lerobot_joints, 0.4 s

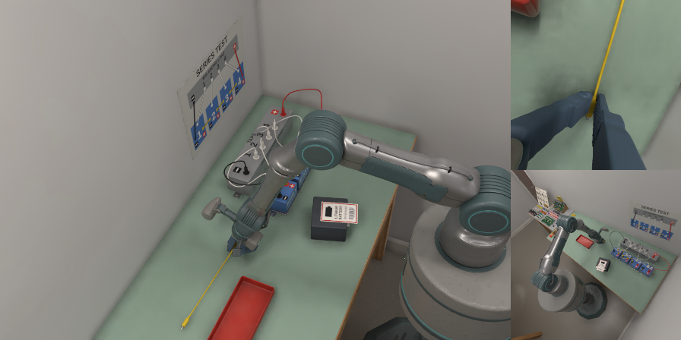R joints -20 66 91 105 -6 0, 659 205 11, 38 3 -93, 92 7 38, 8. Torso joints 312. Camera -12 893 1447, 41 -52 -75, -83 -56 -7
{"j1.pos": -20.3, "j2.pos": 65.6, "j3.pos": 91.2, "j4.pos": 105.1, "j5.pos": -6.1, "j6.pos": -0.5, "grip.pos": 9, "t1.pos": 312.2}

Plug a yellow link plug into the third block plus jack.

{"j1.pos": -19.6, "j2.pos": 62.2, "j3.pos": 94.0, "j4.pos": 117.2, "j5.pos": -6.2, "j6.pos": -13.2, "grip.pos": 9, "t1.pos": 311.8}
